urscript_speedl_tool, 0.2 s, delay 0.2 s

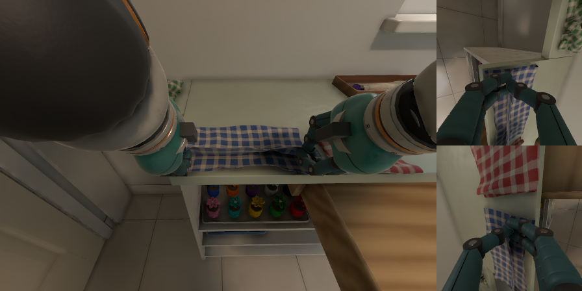R 163 210 207, 1 81 58, 0 58 -81, 0, tips 0 -4 143, 12 4 145, -12 5 145. L -67 211 205, 0 83 56, 0 -56 83, 0, tips 0 3 142, 12 -3 145, -12 -4 145. Base. Head 0 44. Camera 1045, 0 69 72, 100 0 0

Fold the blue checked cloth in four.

speedl(in_tool([-0.003, 0.025, 0.011, -0.07, 0.00, 0.00]), a=5) # right
rq_move(255) # right
set_thumb([0.000, 0.000, 0.000]) # right
set_index([0.000, 0.000, 0.000]) # right
set_middle([0.000, 0.000, 0.000]) # right
speedl(in_tool([0.000, -0.020, 0.013, 0.07, 0.00, 0.00]), a=5) # left
rq_move(255) # left
set_thumb([0.000, 0.000, 0.000]) # left
set_index([0.000, 0.000, 0.000]) # left
set_middle([0.000, 0.000, 0.000]) # left
set_base([0.000, 0.000, 0.00])
set_head([0.00, 0.00])
